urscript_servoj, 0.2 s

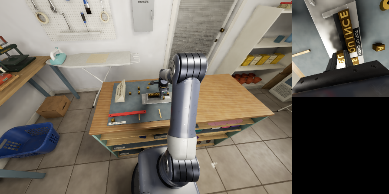R joints 5 42 81 0 57 -94, 544 -43 42, -1 0 -100, 100 -1 -1, 23. Torso joints 512. Base. Head -6 49. Camera 19 145 655, 66 -7 -75, -11 -99 0
servoj([0.0879, 0.7389, 1.4179, -0.0011, 0.9893, -1.6449])
rq_move(201)
set_torso([0.512])
set_base([0.000, 0.000, 0.0000])
set_head([-0.1108, 0.8486])

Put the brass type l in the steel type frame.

servoj([0.0891, 0.7413, 1.4155, -0.0015, 0.9896, -1.6459])
rq_move(166)
set_base([0.000, 0.000, 0.0001])
